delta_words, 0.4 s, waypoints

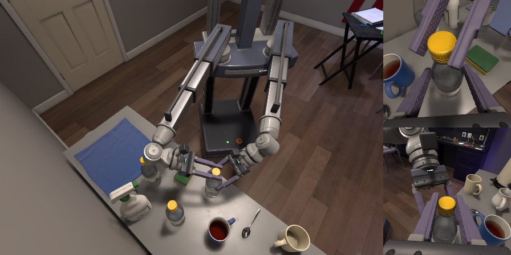R 80 655 269, 94 32 -15, -15 0 -99, 31. L 73 731 270, -71 65 -27, -35 0 94, 61. Camera 868, -2 81 58, 100 2 0

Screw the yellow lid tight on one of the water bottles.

R near 1 cw 6 close 5 L right 0 tipaway 0 close 9
